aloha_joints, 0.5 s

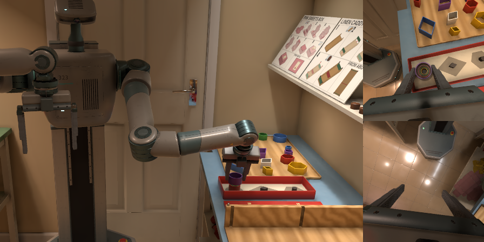R joints 105 33 -88 115 -74 94 -97, 510 -115 274, 0 0 -100, 0 100 0, 128. L joints 67 -12 76 94 82 95 79, 447 547 67, -47 17 -86, 33 94 0, 54. Torso joints 669. Base. Camera 1619 -95 694, -90 32 -30, 32 95 4
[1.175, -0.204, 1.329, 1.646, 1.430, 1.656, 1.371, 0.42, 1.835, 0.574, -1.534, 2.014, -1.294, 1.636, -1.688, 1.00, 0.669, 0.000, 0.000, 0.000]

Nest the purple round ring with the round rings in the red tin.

[1.142, -0.203, 1.351, 1.625, 1.466, 1.632, 1.401, 0.35, 1.835, 0.574, -1.534, 2.014, -1.294, 1.636, -1.688, 1.00, 0.669, 0.000, 0.000, 0.000]
